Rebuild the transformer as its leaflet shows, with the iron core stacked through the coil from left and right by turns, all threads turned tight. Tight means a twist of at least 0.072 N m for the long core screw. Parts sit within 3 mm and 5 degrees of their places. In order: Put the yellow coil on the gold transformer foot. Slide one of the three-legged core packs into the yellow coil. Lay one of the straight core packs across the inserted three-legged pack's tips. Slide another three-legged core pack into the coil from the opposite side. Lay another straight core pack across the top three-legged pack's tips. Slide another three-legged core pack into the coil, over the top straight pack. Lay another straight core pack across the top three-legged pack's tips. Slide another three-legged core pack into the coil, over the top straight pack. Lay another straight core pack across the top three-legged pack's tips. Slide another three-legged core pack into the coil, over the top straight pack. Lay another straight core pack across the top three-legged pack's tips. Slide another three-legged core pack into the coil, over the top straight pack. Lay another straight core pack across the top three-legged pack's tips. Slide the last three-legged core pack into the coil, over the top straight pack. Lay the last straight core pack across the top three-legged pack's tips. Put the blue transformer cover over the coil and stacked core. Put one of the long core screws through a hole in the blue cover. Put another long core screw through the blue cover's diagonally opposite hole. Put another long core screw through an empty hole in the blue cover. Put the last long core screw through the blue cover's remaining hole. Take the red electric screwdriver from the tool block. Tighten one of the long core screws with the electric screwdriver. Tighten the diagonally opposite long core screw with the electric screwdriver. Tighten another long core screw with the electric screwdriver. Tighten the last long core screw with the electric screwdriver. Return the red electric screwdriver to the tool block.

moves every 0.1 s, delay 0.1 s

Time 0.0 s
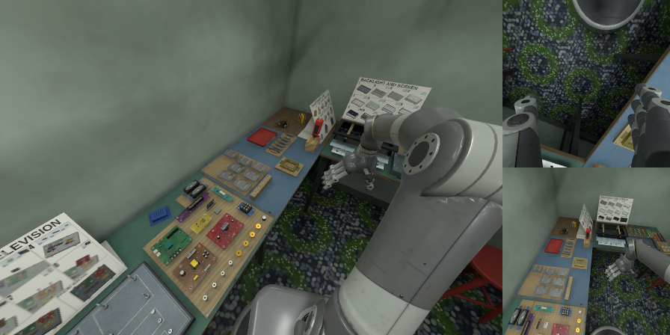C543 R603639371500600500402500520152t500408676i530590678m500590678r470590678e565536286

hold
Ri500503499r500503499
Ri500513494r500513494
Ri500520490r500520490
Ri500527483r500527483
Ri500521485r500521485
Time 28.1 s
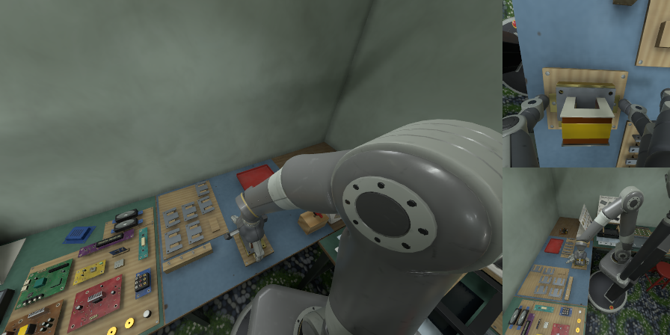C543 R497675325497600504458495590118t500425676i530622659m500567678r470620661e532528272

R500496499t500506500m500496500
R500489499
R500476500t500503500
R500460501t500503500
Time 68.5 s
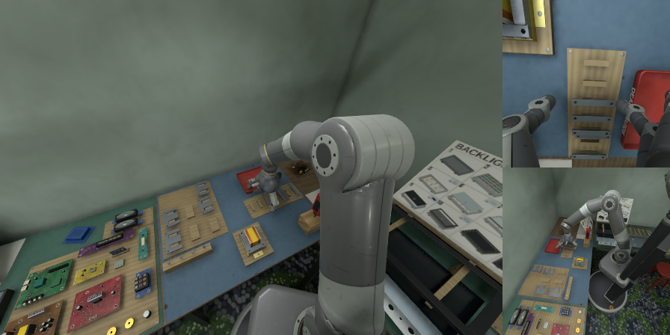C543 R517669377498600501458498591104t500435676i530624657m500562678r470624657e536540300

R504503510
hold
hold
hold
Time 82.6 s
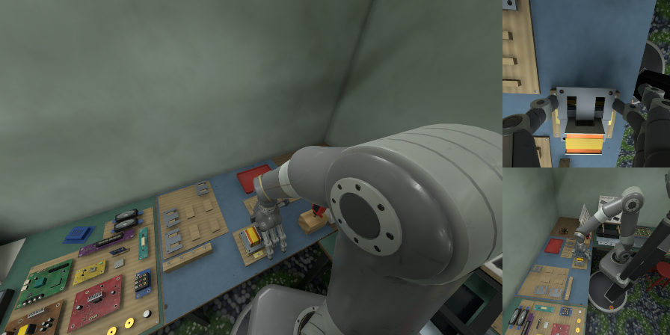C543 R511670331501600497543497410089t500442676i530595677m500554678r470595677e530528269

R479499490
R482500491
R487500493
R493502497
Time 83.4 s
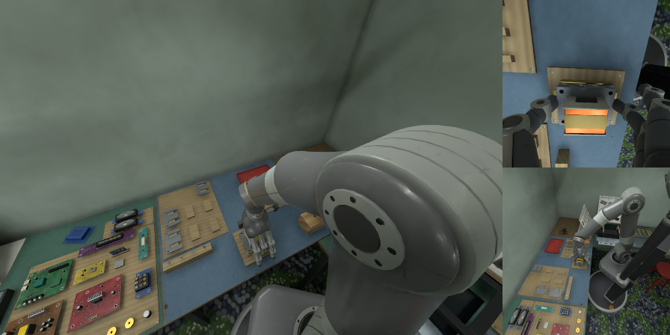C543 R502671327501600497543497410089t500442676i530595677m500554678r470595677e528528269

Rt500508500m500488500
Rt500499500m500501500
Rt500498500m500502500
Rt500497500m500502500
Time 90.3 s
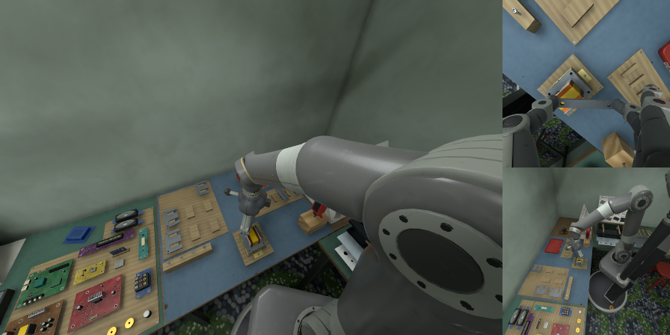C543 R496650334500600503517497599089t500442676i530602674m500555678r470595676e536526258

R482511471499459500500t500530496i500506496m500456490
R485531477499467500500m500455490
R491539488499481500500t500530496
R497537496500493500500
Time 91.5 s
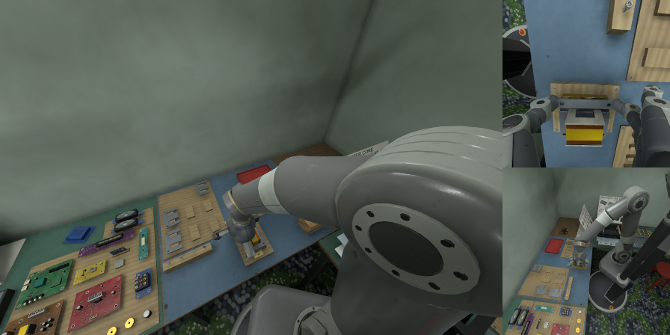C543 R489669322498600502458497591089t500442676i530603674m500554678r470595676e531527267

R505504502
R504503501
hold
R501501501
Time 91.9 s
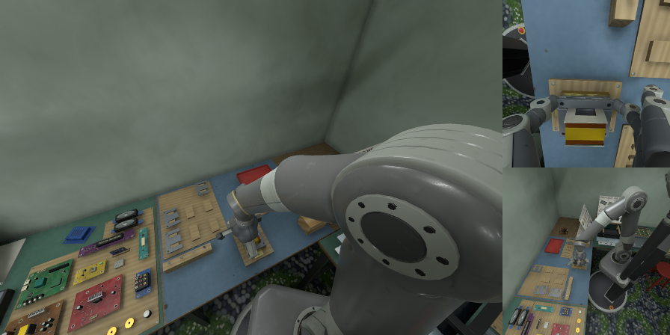C543 R491671323498600502458497591089t500442676i530603674m500554678r470595676e531528268

R501502501
R500502500
hold
R500501500500500499500
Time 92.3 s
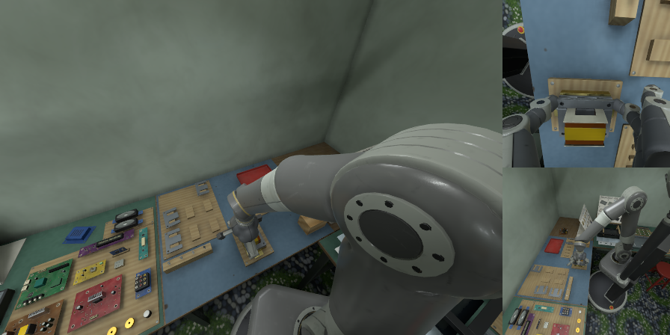C543 R491671323498600502458497591089t500442676i530603674m500554678r470595676e531528268

hold
hold
Rt500524498i500504497m500466495
Rt500508500i500502499m500488500
Rt500499500i500501500m500501500
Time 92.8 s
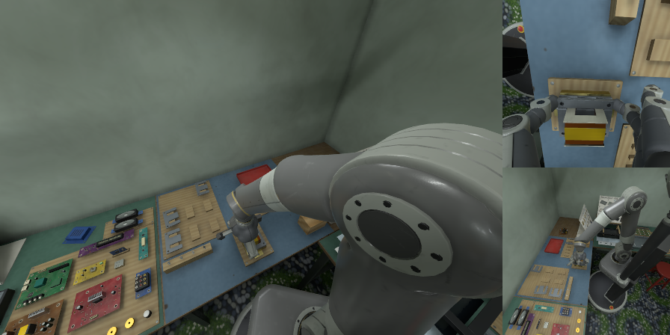C543 R492671323499600502458497591089t500442676i530602674m500554678r470595676e530528269

Rt500498500m500502500
Rt500497500m500503500
Rt500496501i500499500m500503500
Rt500490501i500511493m500511500r500514492
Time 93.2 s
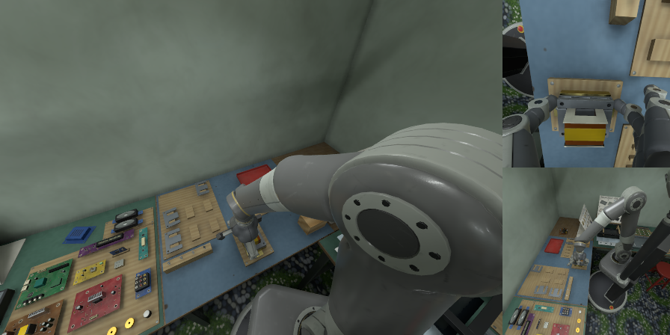C543 R492672323499600502458498591096t500439676i530603674m500558678r470595676e530528269

Rt500490500i500514491m500509500r500519489
Rt500494500i500512491r500522486
Rt500499499i500508494r500516489
Rt500502499i500509492r500511492
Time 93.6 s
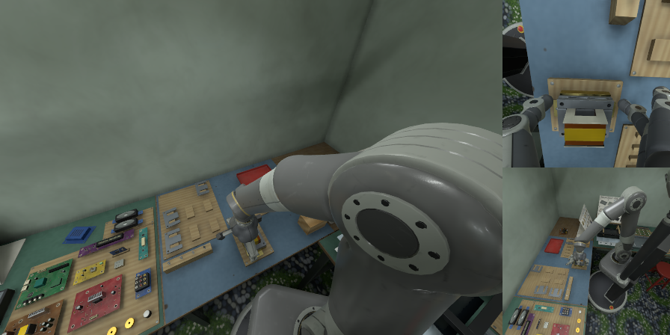C543 R492672323499600502458498591114t500429677i530615665m500566678r470616664e530528269

Rt500502499i500508493
Rr500502498
R500499500t500502500i500505495m500496500r500501499
R499492500i500505496m500495500
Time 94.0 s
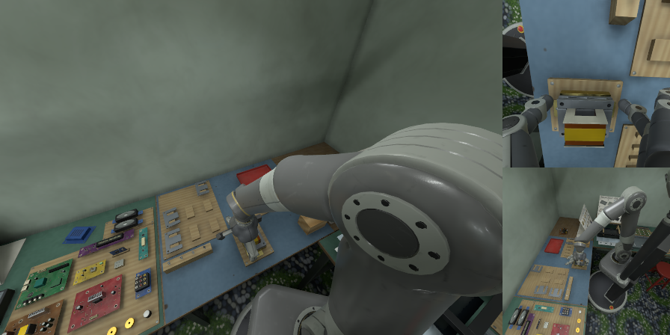C543 R492671323499600502458498591112t500431676i530620661m500566678r470622659e530528269

R496485501t500511501i500502498m500482501r500499500
R483484506t500502500i500505496m500496500r500503498
R469487511500499500500t500511500i500501499m500486499r500501499
R461494514500498500500t500498499i500505496m500508499r500505496
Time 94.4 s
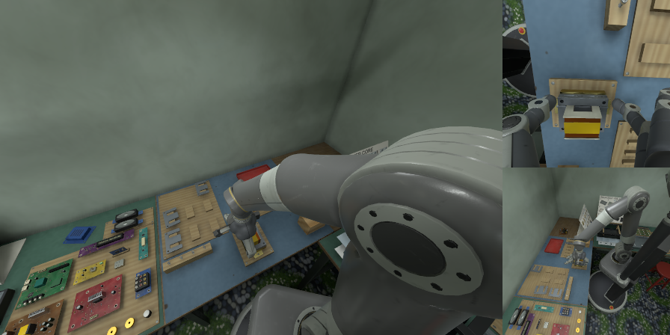C543 R486666325499600502458497591095t500437676i530620661m500555679r470620661e529528268

R458499515i500505496r500505496
R453502517500499500500t500496500i500504496m500510500r500504496
R448504519500498500500
R446505519500498501500i500502498r500502498
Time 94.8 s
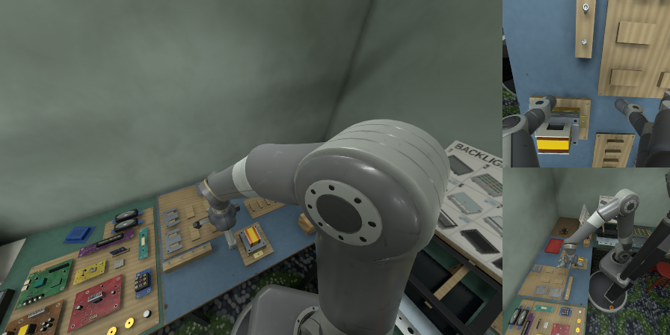C543 R466665332499600502456498590103t500436676i530623659m500562678r470623659e519533280

R445504519501498501500i500503497r500504496
R445504519501498501500i500505496
R445504520500498501500
R445504520i500502498r500503497
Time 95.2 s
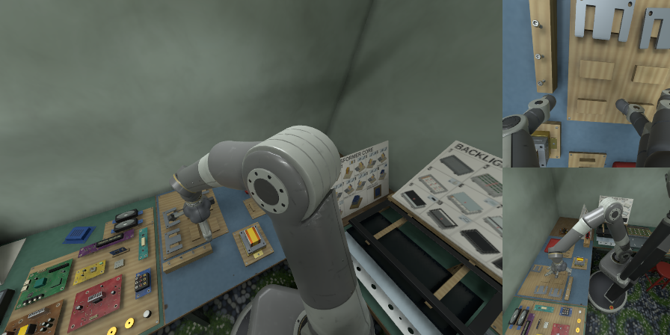C543 R442667341500600501453498588103t500435676i530624658m500562678r470622659e505543292

R445504520501498501500
R446505519
R448504519501498501500r500503497
R455504517
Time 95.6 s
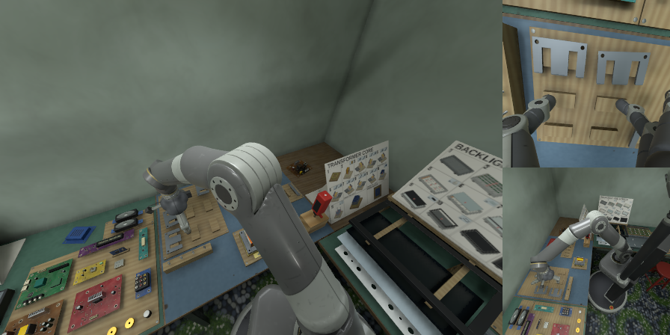C543 R417669350500600501451499587103t500435676i530624657m500562678r470621660e489559300

R464503513501499501500
R476501509501499501500r500503497
R485500505
R494500503
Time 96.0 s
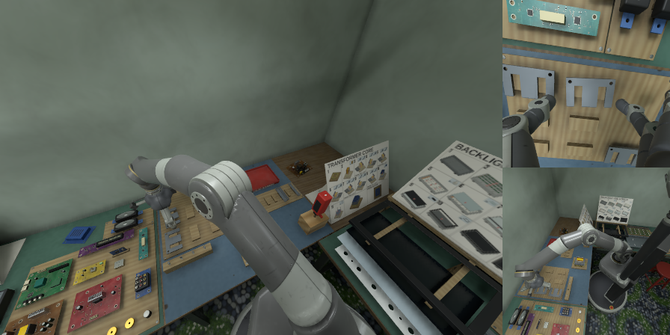C543 R403671355500600502449499586103t500435676i530624657m500562678r470620661e481569303

Rr500503497
hold
Rr500503497
R500501500r500503497
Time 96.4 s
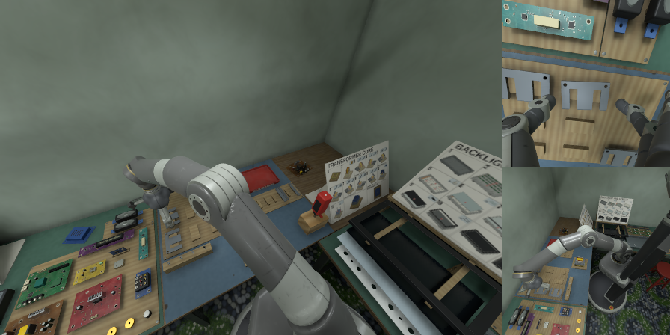C543 R402671355499600502449498586103t500435676i530624657m500562678r470619662e481569303

R499508501r500503497
R499516502500500501500r500503497
R499518501r500504496
R500514500
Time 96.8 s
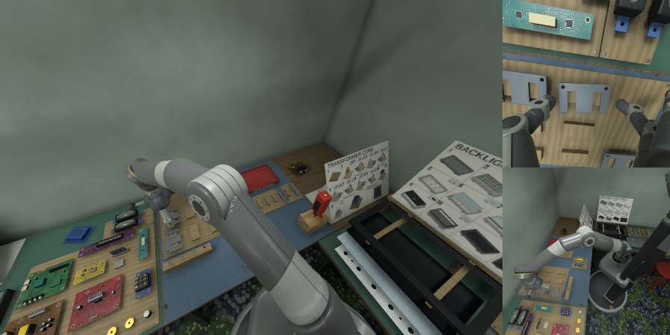C543 R401674356499600502449498586103t500435676i530624657m500562678r470616664e480571304

R500507500r500506495
R501503500
R501501500
Rr500505496
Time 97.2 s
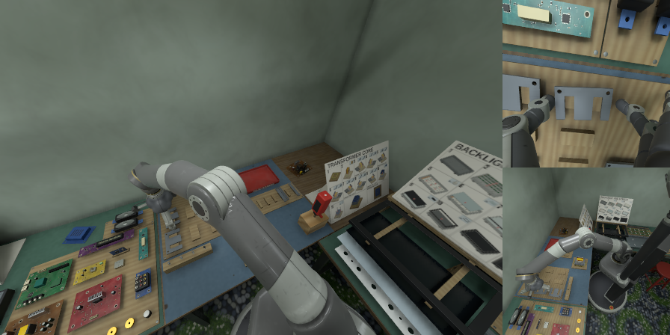C543 R401678356498600502449497586103t500435676i530624657m500562678r470618663e480572305

Rt500504500m500496500r500507494
R501501499t500507500m500497500
R502501498t500508500i500498502m500489500r500502498
Rt500518500i500494505m500474499r500497503
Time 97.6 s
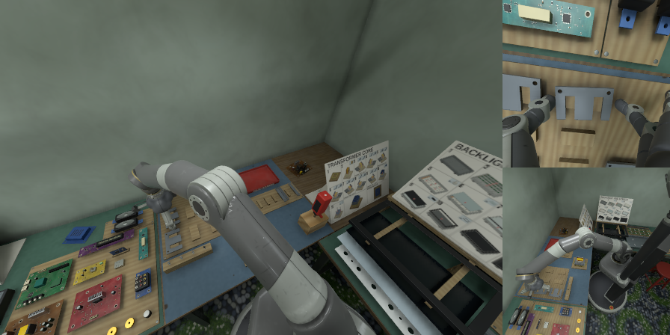C543 R401678356498600502449498586100t500437676i530624657m500560678r470623658e480572305

Rt500527498i500493506m500461494r500493506
R500501500t500529497i500492506m500460492r500492506
Rt500533496i500492506m500458491r500492506
Rt500532496i500492506r500492506
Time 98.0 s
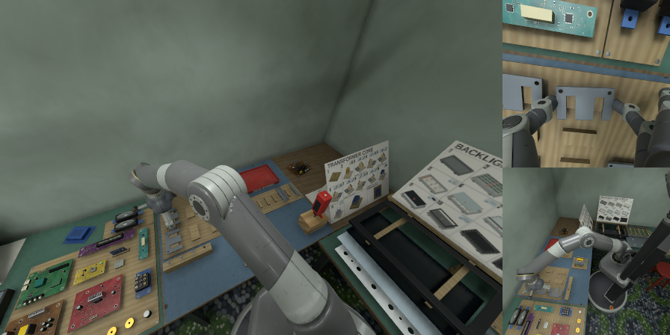C543 R402678355498600502449498586089t500441676i530616664m500553678r470616665e480572305

R500500501t500529497i500492505m500461492r500492505
R499498502t500528497i500492505m500463493r500492505
R500494502t500526498i500492505m500465494r500494504
R507486498i500492505m500466494r500493504
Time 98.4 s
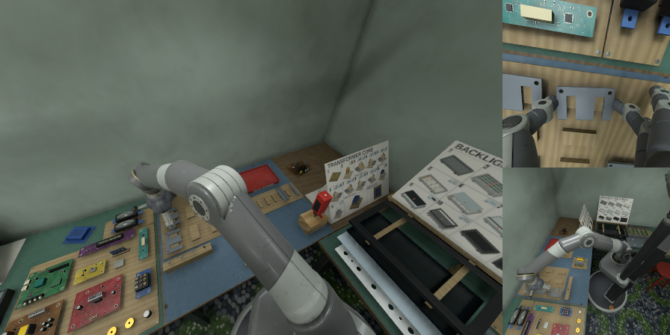C543 R402678356498600502449498586089t500441676i530606671m500553678r470606671e480571304

R516480493t500525498r500495503
R527480488500501500500m500467494
R535485485r500498501
R541489482500501500500
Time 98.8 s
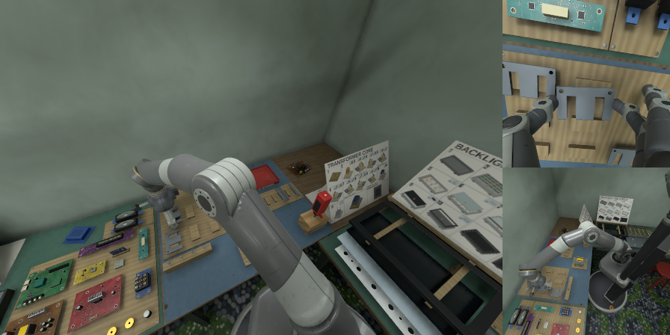C543 R410671352498600502450497587089t500441676i530600675m500554678r470601674e489559300

R545491480500502500500
R549491479
R551491478499502499500
R553491477t500524498r500499500
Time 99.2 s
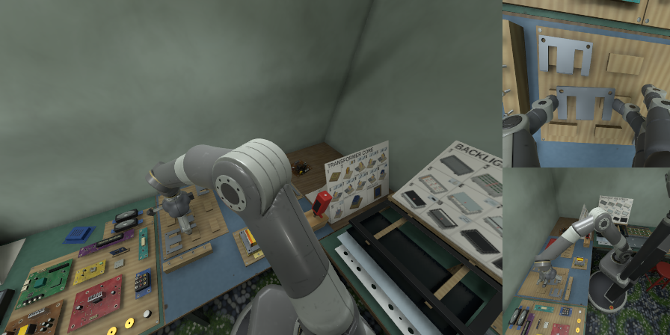C543 R431667343497600503452496588089t500441676i530599675m500554678r470600675e504544292

R553491477499501499500
R552491477499502499500r500498501
R552491477499502499500r500497501
R550491478499502499500
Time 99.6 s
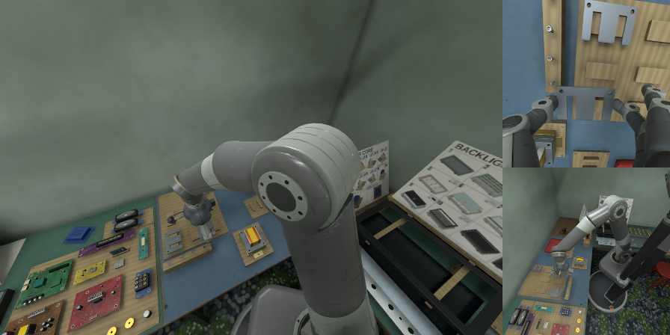C543 R455663332497600503455496589089t500441676i530599675m500554678r470598675e519533279

R547492480t500528497m500460492
R543495482499501499500t500530496m500457490r500499500
R539499483499501499500t500531496m500456490
R532508486
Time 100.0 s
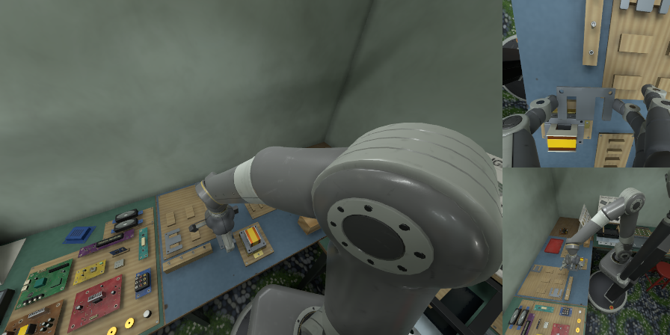C543 R475661323497600503457496590089t500442676i530599675m500554678r470595676e530527265

R523516490499501499500
R512516495
R504512499
R501506500500500500500
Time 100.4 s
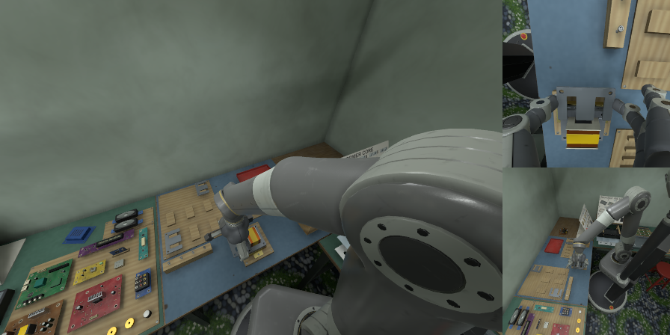C543 R483667319498600502457497590089t500442676i530599675m500554678r470595676e530527266

hold
hold
hold
R504501501
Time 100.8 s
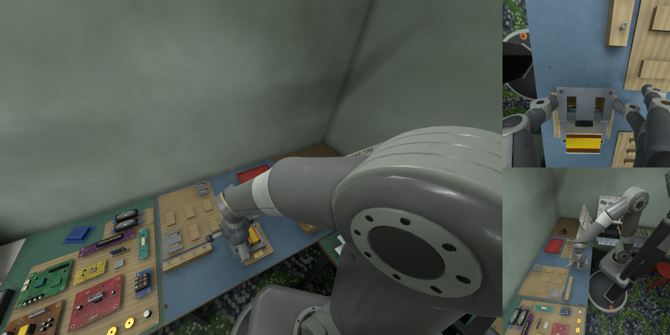C543 R484668319498600502457497590089t500442676i530599675m500554678r470595676e530527266

R508503503501501500500
R512502505
R515500507
R518499508
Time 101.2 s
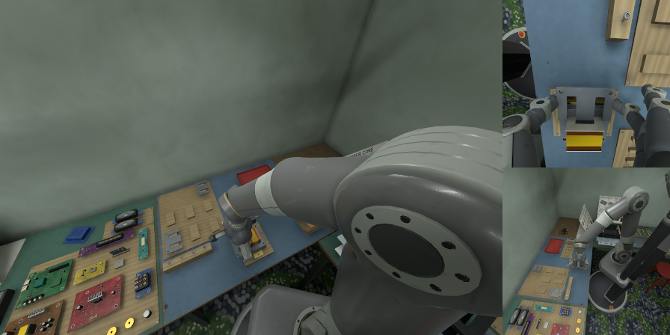C543 R488669321498600503458497591089t500442676i530599675m500554678r470595676e531527266

R520499509
R518499509
R514500507
R507502503
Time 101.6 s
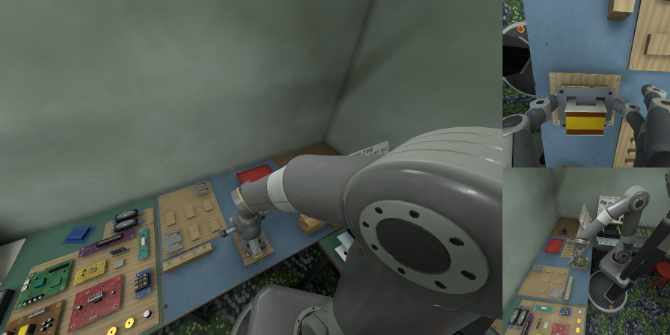C543 R496669325497600503458497591089t500442676i530599675m500554678r470595676e533527266

R502504501
hold
hold
hold
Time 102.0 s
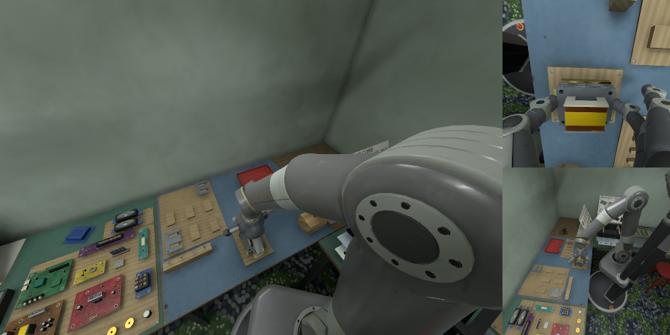C543 R497670325498600503458497591089t500442676i530599675m500554678r470595676e533527267

R500501500t500523498m500466494
Rt500508500m500488500
Rt500499500m500501500
Rt500498500m500502500
Rt500497500m500503500
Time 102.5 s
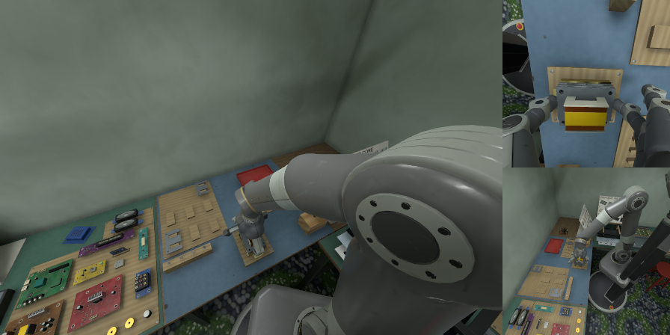C543 R497670325498600503458496591093t500440676i530599675m500556678r470595676e533527267

Rt500496501m500503500
Rt500490501i500512492m500511500r500514493
Rt500490500i500515491m500509500r500517491
Rt500494500i500516490r500517490
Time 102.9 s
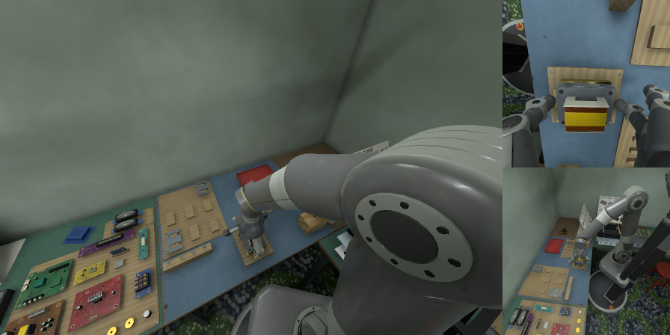C543 R497670325498600503458497591110t500431677i530609669m500565678r470606671e533527267

Rt500499500i500513490r500516489
Rt500502500i500507494r500513490
Rr500509493
Rt500501499i500505496
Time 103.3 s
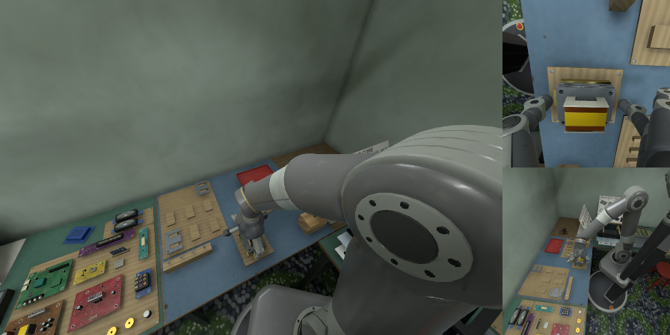C543 R497670325498600503458497591112t500431677i530617663m500566678r470623659e533527267

R500499500t500501499i500507494m500496500r500502498
R500491500t500504500
R502481502t500502500
R509471513t500510500i500499501m500485500r500496504
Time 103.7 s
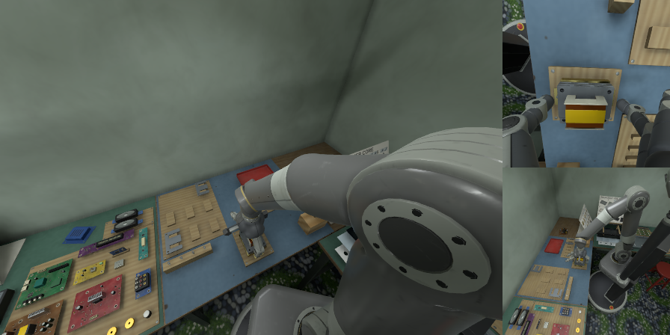C543 R497666326498600503458496591106t500433676i530624658m500563678r470624657e534527264

R517467526t500501500i500501499m500497500r500501500
R525481540t500508500i500498501m500489500r500496503
R531500549t500498500i500502498m500507500r500502498
R534512553499500499500i500504497r500503497
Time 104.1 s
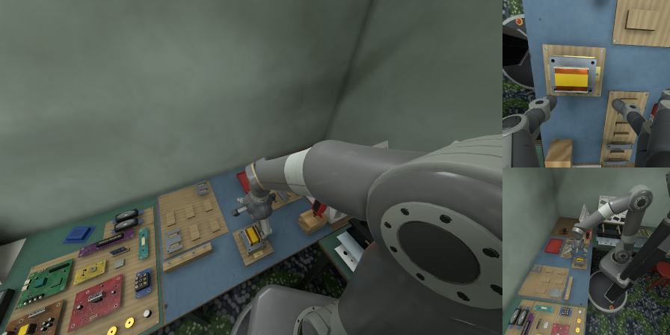C543 R507658342497600503458497591093t500438676i530620661m500554678r470619662e536527268

R534514553i500503497r500503497
R534514552i500503497r500505496e497514543
R534514552
R533515553i500501499r500505496
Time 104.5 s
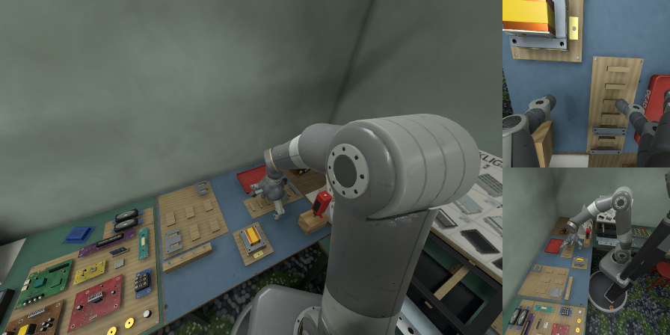C543 R523664365498600501458498591103t500436676i530624657m500562678r470622660e535533288

R533515552r500504497
R529513545501500499500r500502498
R524510537
R517507526
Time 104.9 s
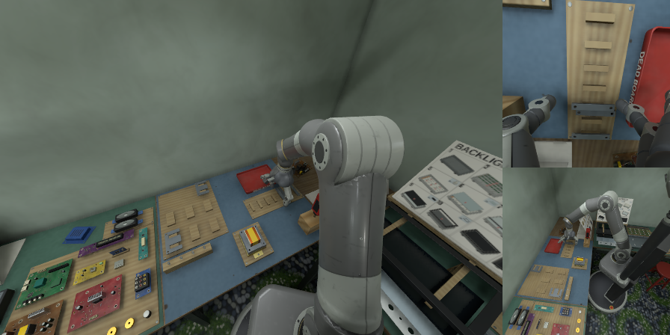C543 R536670385499600501458499591103t500436676i530624657m500562678r470624658e538543304

R510504515
R504502506
R501500502
hold
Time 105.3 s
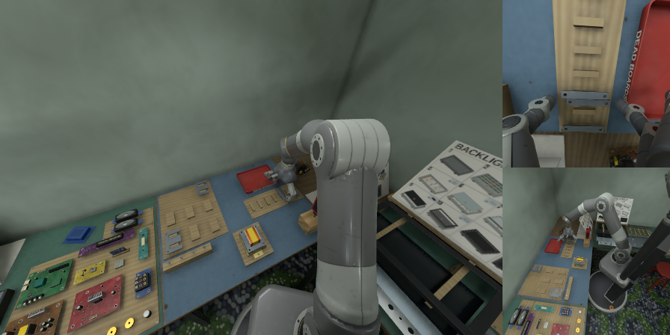C543 R538671389499600502458498591103t500436676i530624657m500562678r470623659e539545307

hold
R498508499
R498516499501499500500
R499517500
R500513500
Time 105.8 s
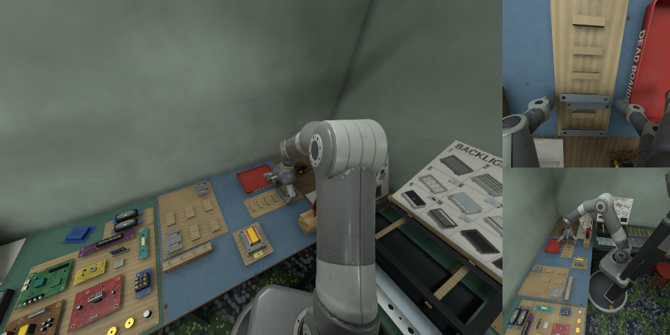C543 R538675389499600502457497590103t500436676i530624657m500562678r470623659e539546309

R500508499
R500503499
hold
hold
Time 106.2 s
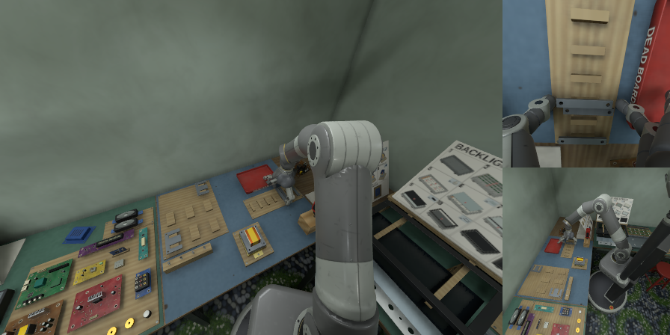C543 R538678389499600503457497590103t500436676i530624657m500562678r470623659e539547310

Rt500504500m500497500r500502498
Rt500511500m500490500
R501500499t500507500i500498502m500490500r500501499
Rt500516499i500494505m500476498r500498502
R500500500t500525498i500493506m500461494r500495504
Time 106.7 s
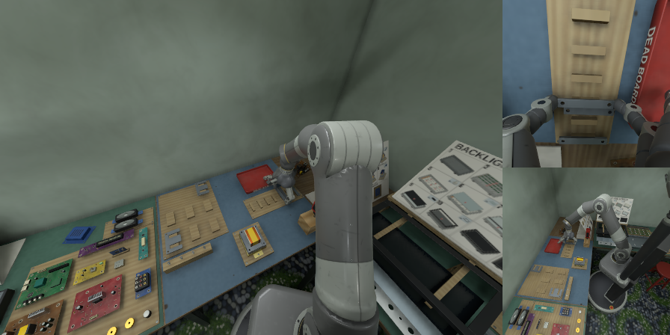C543 R538678389499600503457497590091t500441676i530622659m500556678r470621660e539547310

Rt500528497i500492506m500458492r500492506
Rt500531496i500492506m500457491r500492506
Ri500492506r500495503
R500497500t500529496i500492505m500459491r500499501
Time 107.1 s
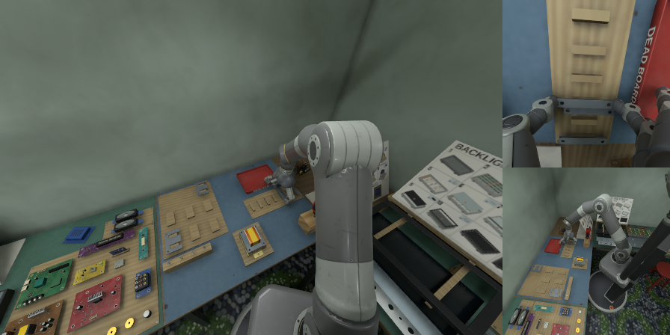C543 R538678389499600503457497590089t500442676i530613666m500554678r470608670e539547310

R498493498t500528497i500492505m500461493r500501499
R494490490t500527497i500492505m500462493
R491488481t500526497i500492505m500463493r500502499
R489488476i500492504m500464494
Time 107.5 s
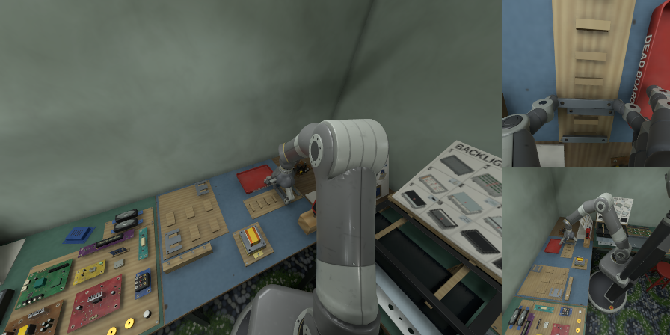C543 R536674384499600503457497590089t500442676i530603673m500555678r470605672e538543305

R487490474
R486492472t500525498i500496502m500465494
R485492469i500497501
R482491462
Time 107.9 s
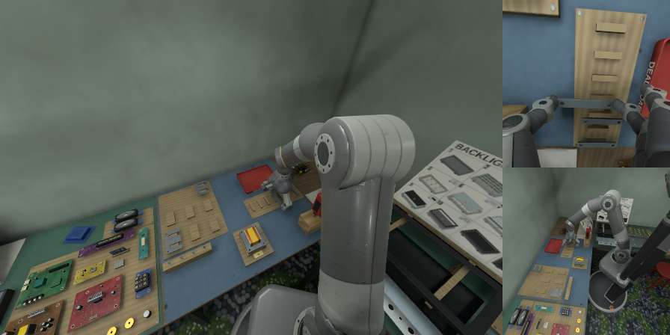C543 R529670372499600503457496590089t500442676i530596676m500555678r470608670e536537295

R478490455
R477489452
R478489454
R481491461t500530496m500458491
